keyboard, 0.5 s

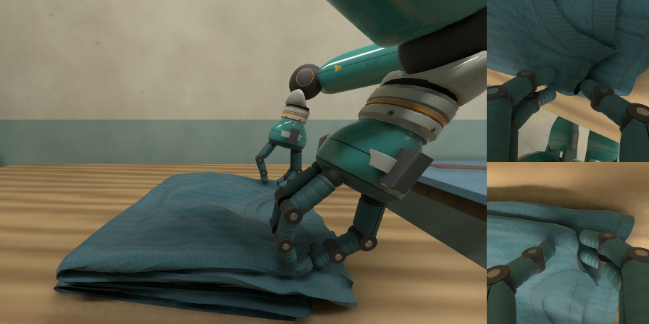R 76 144 396, -27 96 0, 96 27 4, 25, tips 0 -22 146, 12 20 147, -12 21 147. L 69 141 157, -44 90 1, 89 44 4, 26, tips 0 22 146, 12 -22 147, -12 -20 147. Base. Head -22 14. Camera 211, 0 24 97, 100 0 0

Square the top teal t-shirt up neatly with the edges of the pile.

R> a7 f2 s1 j3 x19 thumb 0 8 0 index 0 -9 0 middle 0 -8 0 L> a7 f3 w2 j1 x19 thumb 0 -8 0 index 0 7 0 middle 0 9 0
